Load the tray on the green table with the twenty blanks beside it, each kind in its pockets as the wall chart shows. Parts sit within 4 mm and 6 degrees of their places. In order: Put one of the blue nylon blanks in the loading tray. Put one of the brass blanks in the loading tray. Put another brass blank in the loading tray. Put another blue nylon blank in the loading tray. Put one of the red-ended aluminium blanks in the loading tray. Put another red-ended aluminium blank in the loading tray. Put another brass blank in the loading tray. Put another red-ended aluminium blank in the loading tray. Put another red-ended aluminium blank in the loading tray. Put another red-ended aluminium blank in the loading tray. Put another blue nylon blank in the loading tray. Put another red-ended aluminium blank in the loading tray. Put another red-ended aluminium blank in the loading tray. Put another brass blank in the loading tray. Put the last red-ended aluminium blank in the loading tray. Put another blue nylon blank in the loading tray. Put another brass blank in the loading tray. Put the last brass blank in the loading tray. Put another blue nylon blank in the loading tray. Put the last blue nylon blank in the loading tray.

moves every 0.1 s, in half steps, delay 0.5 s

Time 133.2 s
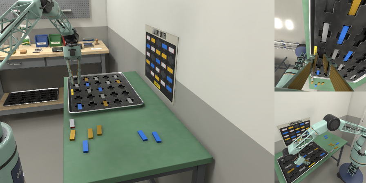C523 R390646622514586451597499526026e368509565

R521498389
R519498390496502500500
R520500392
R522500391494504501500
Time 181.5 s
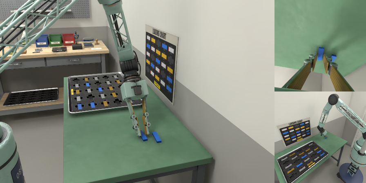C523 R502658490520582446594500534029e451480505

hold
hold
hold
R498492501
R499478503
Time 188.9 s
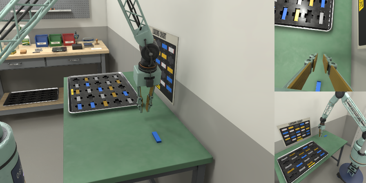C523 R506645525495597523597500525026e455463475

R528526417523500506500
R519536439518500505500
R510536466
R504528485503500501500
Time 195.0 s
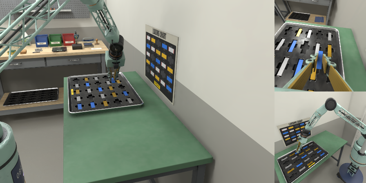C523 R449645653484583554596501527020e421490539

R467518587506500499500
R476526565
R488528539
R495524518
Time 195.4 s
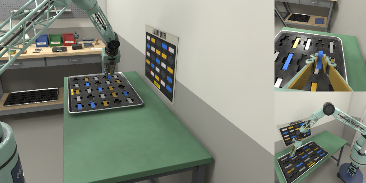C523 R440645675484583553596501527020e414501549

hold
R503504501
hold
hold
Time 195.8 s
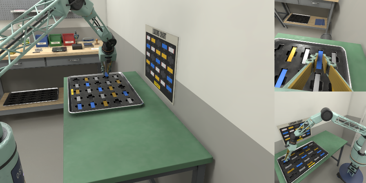C523 R433649691484583554596501528020e410512556

R502510499
R500518500
R501528502
R501530502
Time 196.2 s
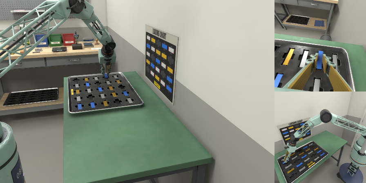C523 R433651693484582555596500527020e410513557

R500520500
R500508500
hold
hold
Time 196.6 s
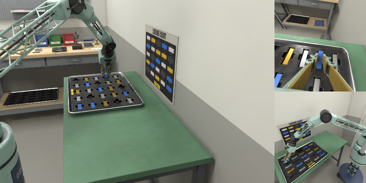C523 R433654693484582555596500528020e411515558

hold
hold
R500500500500500500510
R500500500500500500505
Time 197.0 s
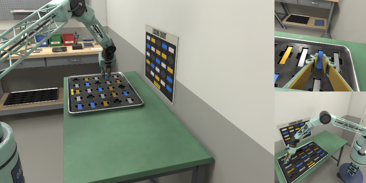C523 R433657693484582556596500527020e411517558

hold
hold
hold
hold
R500492500
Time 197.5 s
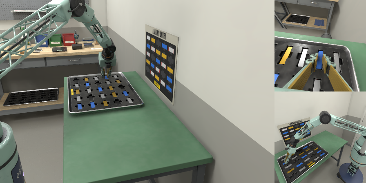C523 R433657693484582555596500527020e411517558

R500476500
R500456500
R500442500
R500450500
R499472498
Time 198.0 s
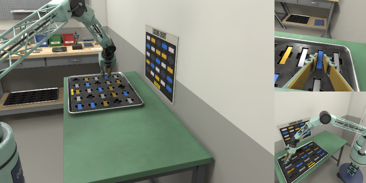C523 R433657693484582555596500527026e411517558

hold
hold
hold
R500488500500500500540
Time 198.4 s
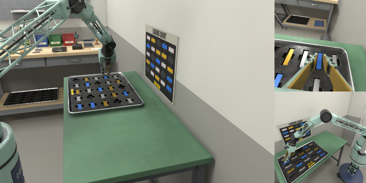C523 R433648693484582556596500527026e410510556

R502472499500500500540
R503448492500500500540
R505434484500500500540
R507426470500500500530
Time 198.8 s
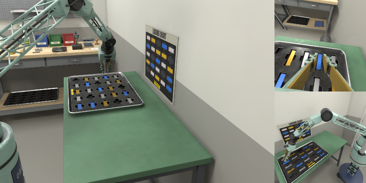C523 R433646693484582555596500527026e410510555

R511424454
R516430437
R521444425
R521464429
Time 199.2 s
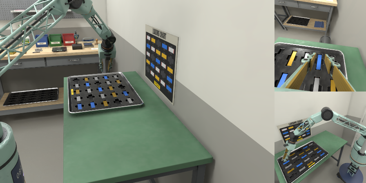C523 R433638692484582556596500527057e409503552

R517480440
R511494459
R507500474
R503502487496498500500
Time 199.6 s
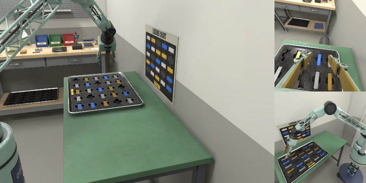C523 R435625683485581557596499527080e409491545

hold
hold
hold
hold
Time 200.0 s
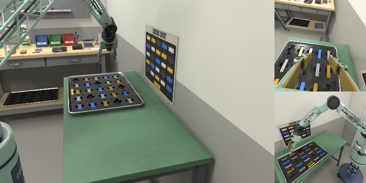C523 R439619671485581557596499527080e411481537

hold
hold
hold
R497500499
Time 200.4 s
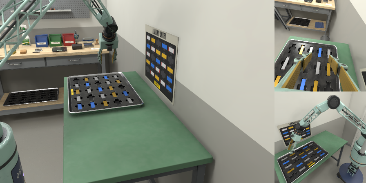C523 R439620669484582555596500527080e411481536

hold
hold
hold
hold
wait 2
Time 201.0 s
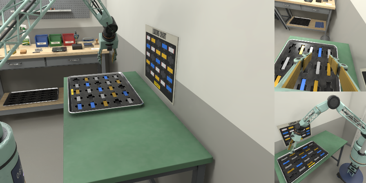C523 R439620669484582555596500527080e411481536

hold
hold
hold
hold
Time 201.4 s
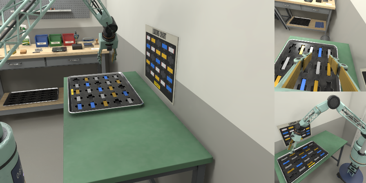C523 R439620669484582555596500527080e411481536

hold
hold
hold
hold
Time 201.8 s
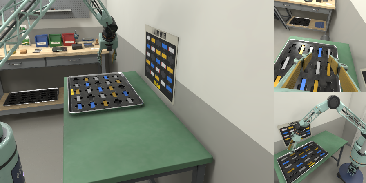C523 R439620669484582555596500527080e411481536

done
